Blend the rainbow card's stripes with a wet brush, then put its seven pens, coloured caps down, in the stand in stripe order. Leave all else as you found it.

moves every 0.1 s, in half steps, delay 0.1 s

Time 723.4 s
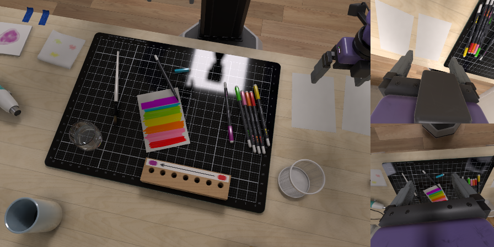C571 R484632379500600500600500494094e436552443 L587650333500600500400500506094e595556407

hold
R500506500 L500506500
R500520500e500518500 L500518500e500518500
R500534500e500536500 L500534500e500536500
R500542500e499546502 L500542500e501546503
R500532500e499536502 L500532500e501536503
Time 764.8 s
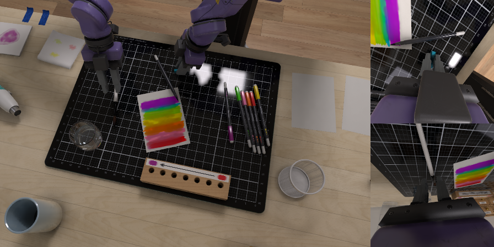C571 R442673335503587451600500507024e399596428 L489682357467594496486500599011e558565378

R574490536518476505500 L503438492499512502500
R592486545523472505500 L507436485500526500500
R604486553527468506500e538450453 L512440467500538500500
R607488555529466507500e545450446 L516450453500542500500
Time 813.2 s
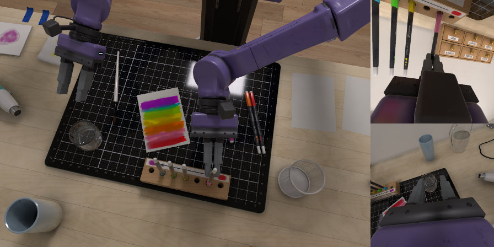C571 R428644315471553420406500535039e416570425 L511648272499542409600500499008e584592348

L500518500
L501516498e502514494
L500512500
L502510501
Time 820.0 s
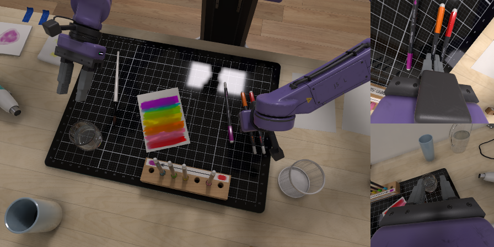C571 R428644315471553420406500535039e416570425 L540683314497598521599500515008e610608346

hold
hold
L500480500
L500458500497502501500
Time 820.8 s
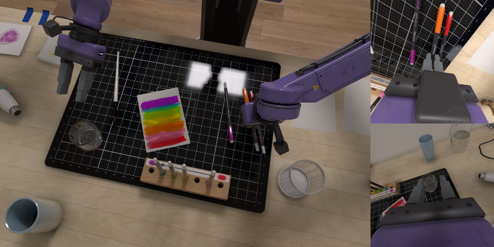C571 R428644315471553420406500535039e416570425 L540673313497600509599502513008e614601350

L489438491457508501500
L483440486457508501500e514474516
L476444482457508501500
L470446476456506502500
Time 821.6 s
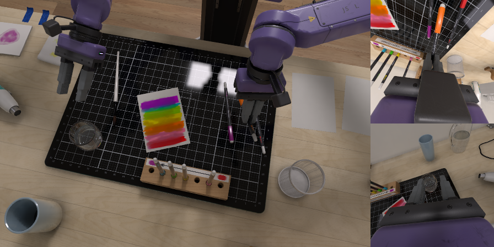C571 R428644315471553420406500535039e416570425 L531653307495590456600506501008e613591353

L451472466456508502500e468494491
L453472465456508502500e466496490
L453472465454508501500e463494491
L452472464454508501500e462496489
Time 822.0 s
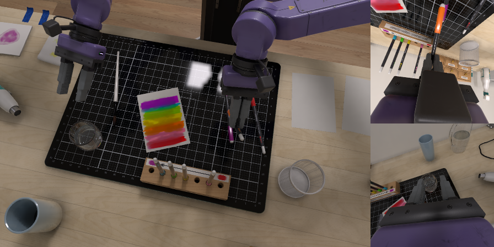C571 R428644315471553420406500535039e417570425 L523648300491574434600507495008e607590352

L452474464454508501500e460500488
L453474462456508502500e458504487
L454476461456508502500e458508487
L456478457456506502500e457514486
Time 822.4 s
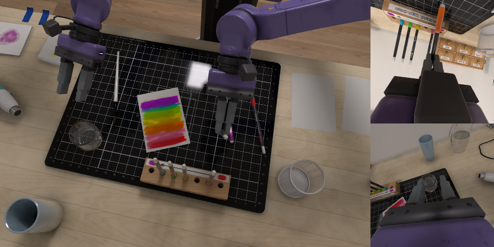C571 R428644315471553420406500535039e416570425 L514643294487553416599505488008e600590350

L460484455454506501500e458520485
L463486450457506501500
L469498437464506501500
L474508426473506501500
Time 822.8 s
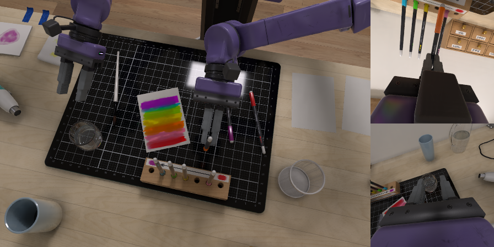C571 R428644315471553420406500535039e417570425 L506640285484529406599501483008e592593347

L484524433e471534486
L490532449493502500500e482532488
L497526472498500499500
hold
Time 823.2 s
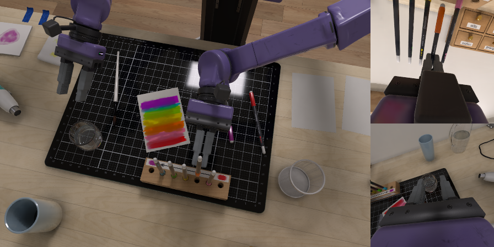C571 R428644315471553421406500535039e417570425 L503644274481520404598500481008e587598345

hold
hold
hold
hold
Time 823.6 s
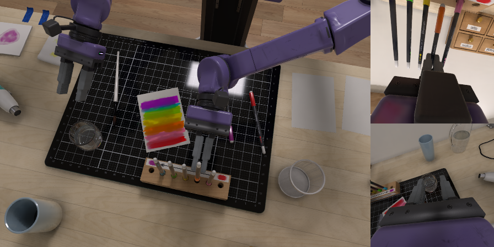C571 R428644315471553420406500535039e417570425 L503645273482520404598500481008e587599345

L501502498
L501506498
L501510498
L500512500
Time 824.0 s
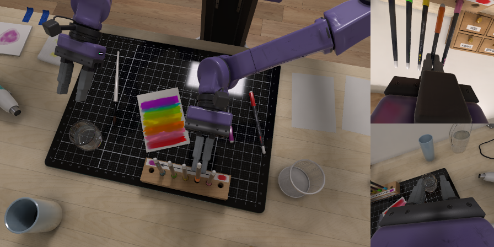C571 R428644315471553420406500535039e416570425 L503645273482520404598500482008e587599345

L500512500
L500512500
L502512501
L502514501
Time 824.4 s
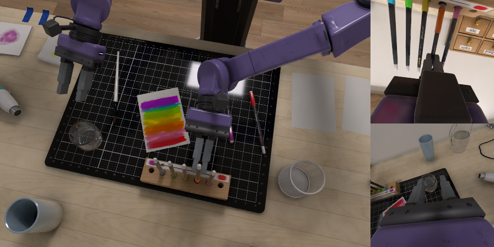C571 R428644315471553420406500535039e416570425 L503647273482520404598500482008e587600344

L500514500
L500514500
L500514500
L500514500
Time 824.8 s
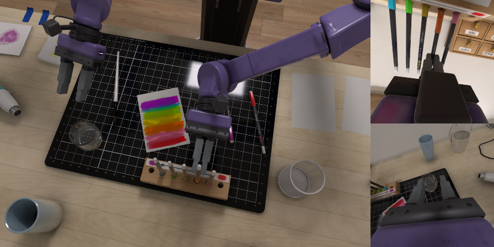C571 R428644315471553420406500535039e417570425 L503650273482520404598500481008e586601344

L500512500
L502512501
L500512500
L501514498
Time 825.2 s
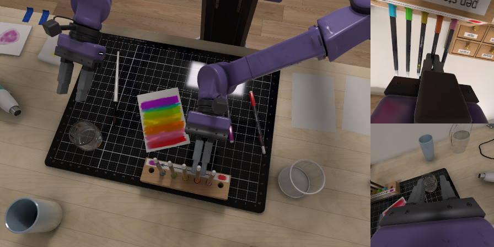C571 R428644315471553420406500535039e416570425 L503652273482520404598500481008e585602344

L501510498
hold
hold
L500500500500500500514
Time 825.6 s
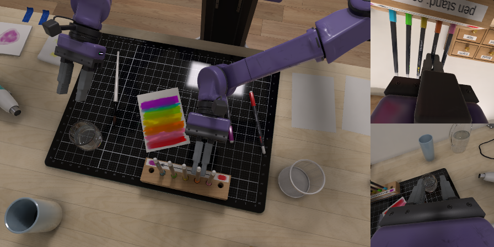C571 R428644315471553420406500535039e416570425 L503654273482520404598500481008e585603344

L500500500500500500511
hold
hold
L502500504
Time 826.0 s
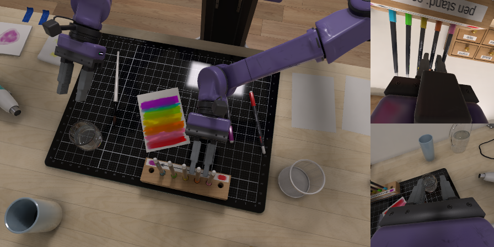C571 R428644315471553420406500535039e416570425 L503654273482520404598500481019e585603344

L505500522e513504499
L509500541504498500500
L512502555517496499500
L515502557529494500500
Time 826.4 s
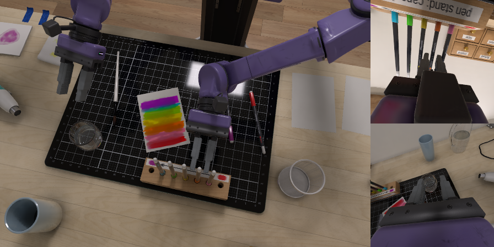C571 R428644315471553420406500535039e416570425 L504654278482522404598500482019e588602344

L521504556539492499500
L528508556543492499500e534474510
L536510552546490499500e538478511
L543512547546490499500e543484511
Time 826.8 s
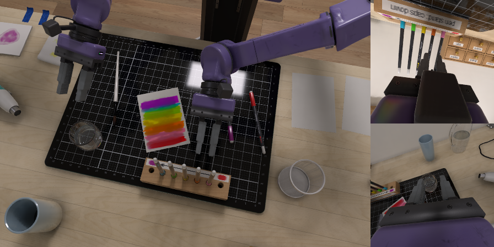C571 R428644315471553420406500535039e416570425 L508655288486543411599504487019e593597346

L548514540544490498500
L550516537544492498504
L552516534546492499500
L556516531546490499500
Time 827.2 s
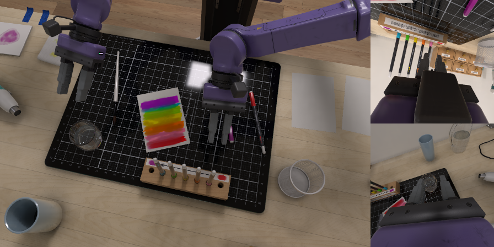C571 R428644315471553420406500535039e417570425 L517658295492566425600505493019e601595348

L557516530546490499500e546502510
L558516528546490499500e544508509
L555518529546492499500
L555518529546492499500
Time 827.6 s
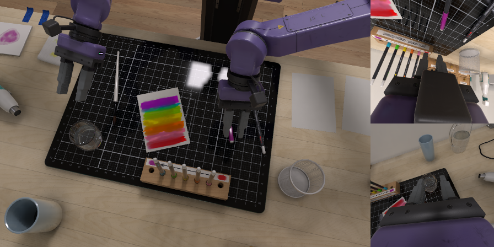C571 R428644315471553420406500535039e416570425 L527661301496584446600506501023e610595350

L555518529546490499500
L556518527546490499500
L556522527544490498505
L554526528544492498500
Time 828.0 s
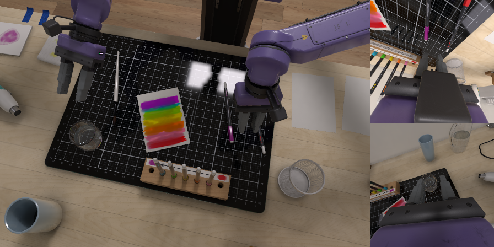C571 R428644315471553420406500535039e416570425 L537664306498595470600504508024e616597352

L548532526544492498497e517524499
L541536522540492500500
L531544515529494500500
L521546509
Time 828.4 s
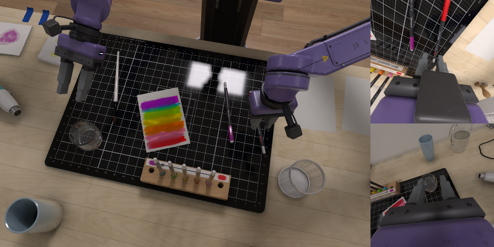C571 R428644315471553420406500535039e416570425 L545670310499600496599501513025e618601352

L509534504506498499500
L503516502
hold
hold
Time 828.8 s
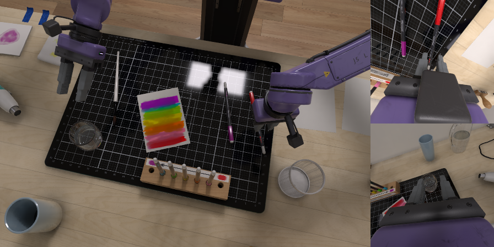C571 R428644315471553420406500535039e416570425 L547675311500600500599500514025e618603351

hold
L500512500
L498522499
L498534499
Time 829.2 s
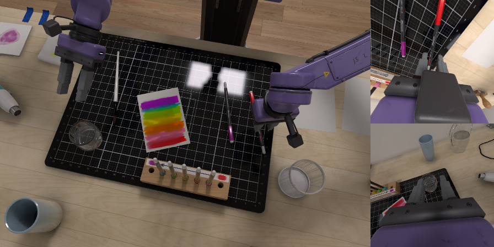C571 R428644315471553420406500535039e416570425 L547676311500600500599500514025e618603351

L498534499
L500534500
L502528501
L499518502
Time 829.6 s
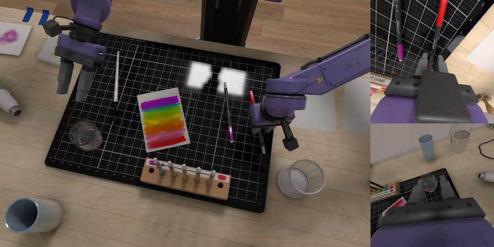C571 R428644315471553420406500535039e416570425 L547682311500600500599500514025e618606350

hold
hold
hold
L502500501500500500475
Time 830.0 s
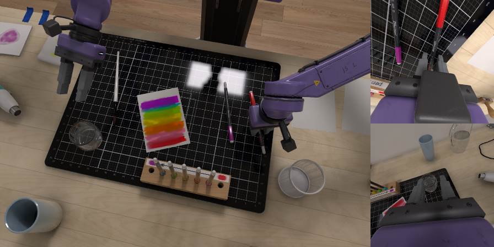C571 R428644315471553420406500535039e416570425 L546684311500600500599500514025e617606350

hold
hold
hold
hold
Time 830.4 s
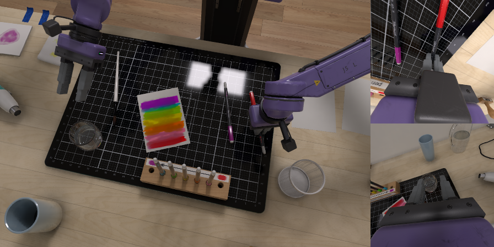C571 R428644315471553420406500535039e416570425 L547684311500600500599500514008e617606350

hold
L500478500e505496503
L500456500497500501500e507486507
L498440499486502500500e516474515
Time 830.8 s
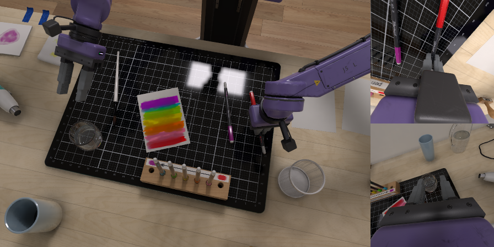C571 R428644315471553420406500535039e416570425 L547682311500600500599500514008e618605350

L498438499471504500500e525472521
L498438496461506501500
L496438495457508501500
L492440490457508501500
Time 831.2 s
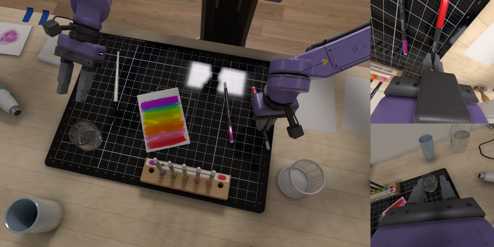C571 R428644315471553420406500535039e416570425 L546671311499598482599503511008e623600354

L487440487455508500500
L483442482457506501500
L478444479456506502500e503490507
L474448474456508502500e496492502
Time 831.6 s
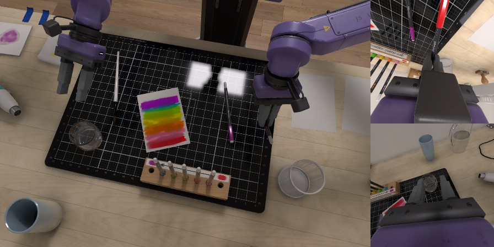C571 R428644315471553420406500535039e416570425 L544660308498590456600505506008e624596357

L470454469454508501500e489492498
L466458464454508501500e481490492
L463462464454508501500e479494489
L462464463456508502500e475498486
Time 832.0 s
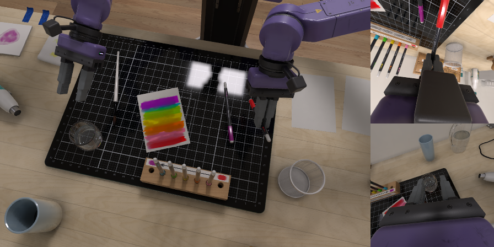C571 R428644315471553420406500535039e416570425 L539652302495574433600507499008e622595356

L462466463456508502500e474502485
L463466462456506502500
L463466462454506501500
L461466461454508501500
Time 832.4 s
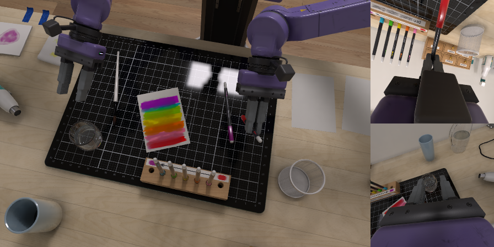C571 R428644315471553420406500535039e417570425 L532646295491553416600507493008e616595353

L462466459455508500500
L463470457457508501500e470516480
L464472456456508502500
L468478453454508501500
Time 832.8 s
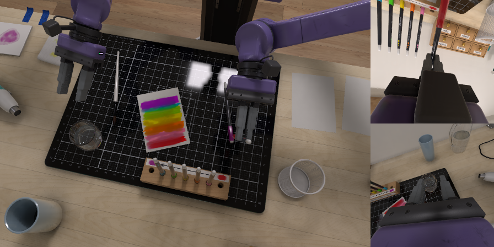C571 R428644315471553420406500535039e417570425 L524639287486525404599504486008e610597350

L472482448456506502500
L474494438464506501500
L477506428473504501500e464528482
L485522435
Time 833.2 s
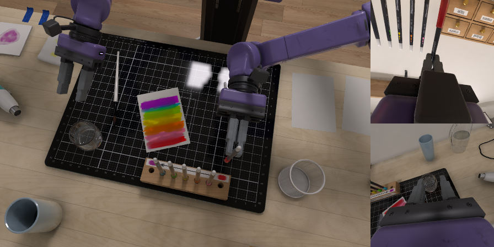C571 R428644315471553420406500535039e417570425 L520637278483503402598501483008e603600346

L492530450493502500500
L497524472
hold
hold
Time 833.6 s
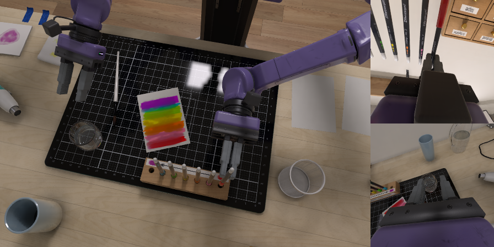C571 R428644315471553421406500535039e417570425 L518641269481498402598500481008e600604345

hold
L502502501
L501506498
L501510498503498499500
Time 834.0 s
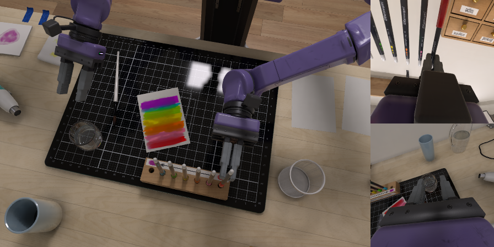C571 R428644315471553420406500535039e416570425 L518641269481499402598500481008e600604345

L501512498
L502512501
L502512501
L500512500
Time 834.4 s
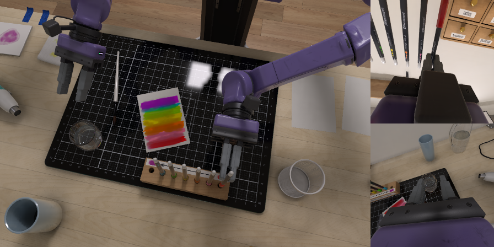C571 R428644315471553420406500535039e416570425 L518644269482500402598500482008e599605344

L500514500
L500514500
L500514500
L500512500
